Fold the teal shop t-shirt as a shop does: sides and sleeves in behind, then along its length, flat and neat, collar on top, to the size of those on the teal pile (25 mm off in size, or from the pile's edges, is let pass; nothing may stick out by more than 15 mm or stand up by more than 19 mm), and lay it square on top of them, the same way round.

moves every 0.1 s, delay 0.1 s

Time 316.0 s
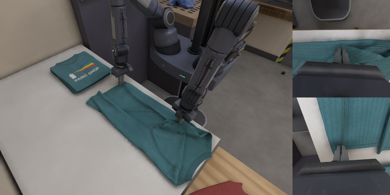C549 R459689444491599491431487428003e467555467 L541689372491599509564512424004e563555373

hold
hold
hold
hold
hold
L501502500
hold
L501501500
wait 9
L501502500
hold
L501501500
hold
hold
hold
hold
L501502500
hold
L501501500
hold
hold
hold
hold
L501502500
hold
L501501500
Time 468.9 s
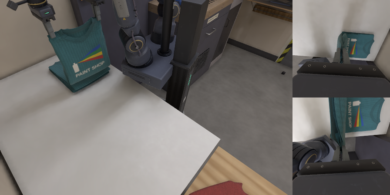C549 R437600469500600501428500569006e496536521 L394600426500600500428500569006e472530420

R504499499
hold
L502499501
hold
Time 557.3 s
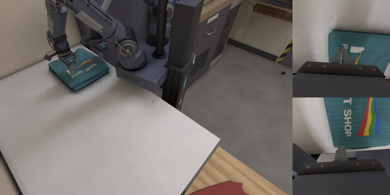C549 R427665475500600500427500569000e469550510 L391665442501600500428500569007e427546408

R487481507 L489481506
R489485506 L491484505
R494491504 L496490503
hold
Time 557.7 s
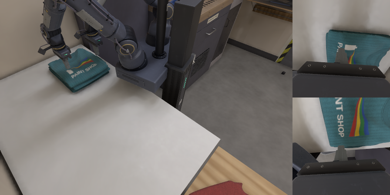C549 R422658477500600500427500569000e470549514 L386658444501600500428500569000e430544409

hold
hold
hold
R496499505 L497499504
R491499510 L492499509
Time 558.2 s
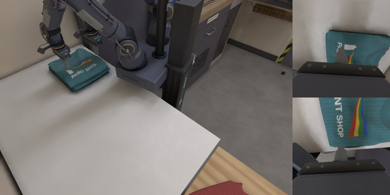C549 R422658478500600500427500569000e470548514 L386657444501600500428500569000e430544409

R487499514 L487499513
R485499515 L486500515
R484499516 L485499515499500501500
R483499517 L484499516
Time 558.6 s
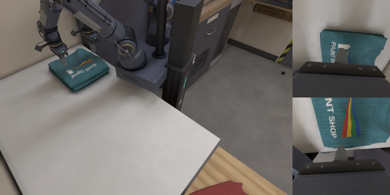C549 R415657483500600500427500569000e468550517 L380658450501600500428500569000e425547411

R483499517 L484499516
R484499516 L485499515
R487499513 L487498513
R490499511 L490499511
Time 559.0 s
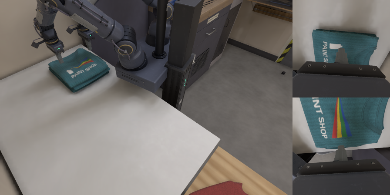C549 R408657490500600500428500569000e465553521 L373657456500600499428501569000e419550414

R495499506 L495499507
R499499503
hold
hold
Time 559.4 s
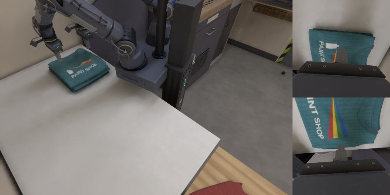C549 R406657493500600500427500569000e464554522 L371657459500600499428501569000e417552416

R494501506500500500510 L495500507500500500510
R486502512500500500509 L489501514500500500509
R480503516 L484502518
R477502518500500500513 L483502520500500501513
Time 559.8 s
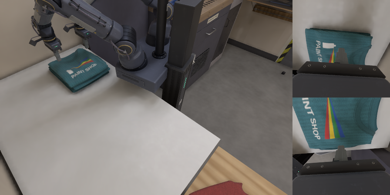C549 R401658496500600500427500569003e462556523 L367658462500600500428501569000e414554417

R476503519 L482503522
R476504520501500501510 L481504523501500500518
R476505519 L481504522
R476505519500500500506 L481504522500500501515
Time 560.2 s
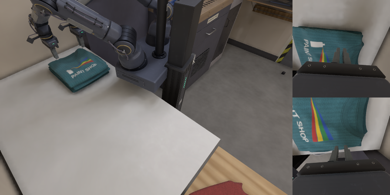C549 R391660504500600501427500569018e457563526 L359660471501600500428500569010e408560423

R478506517 L483505521500500501500
R480506516500500501505 L485506520500500501508
R483506514 L487506517
R485507513500500500505 L488506516500500500505
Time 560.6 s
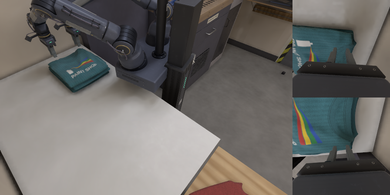C549 R381662511500600500427500569029e452571528 L352662480500600500428500569029e402566431

R486508512500500500500 L489507515
R487508510500500500504 L491508514500500500504
R489507509 L492507512e492516509
R492507508500500501504 L494507510500500501504
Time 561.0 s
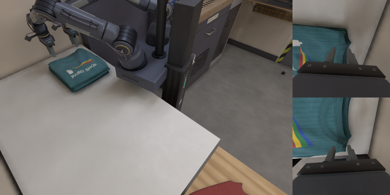C549 R375666516501600500427500569038e448580529 L347666486500600500427500569038e398573437

R493507506 L495507509
R495507505 L496507508
R497506504 L498506506
R498505503 L499505504
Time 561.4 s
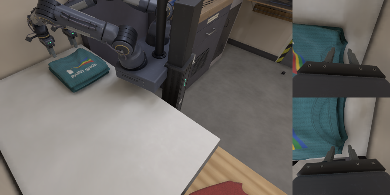C549 R371669519500600500427500569042e446586529 L344669490500600500427500569042e396577440

hold
R501501501500500500503 L501500501500500500503
hold
R502499500
